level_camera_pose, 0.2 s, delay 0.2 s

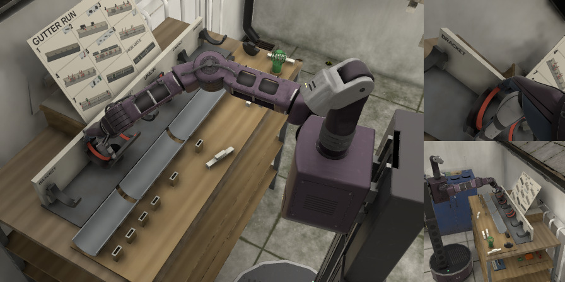R -308 1004 836, 0 100 0, -84 0 54, 81, tips 12 -11 103, 18 93 102, 3 96 101, -10 97 98, -24 95 81. Base. Camera 1116, 1 75 66, 100 -2 0
R423751459500600500416500554081t500500500i500500500m500500500r500500500l500500500 B500500500

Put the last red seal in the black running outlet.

R423753459502600499416502554078t501504501i500497501r500499500
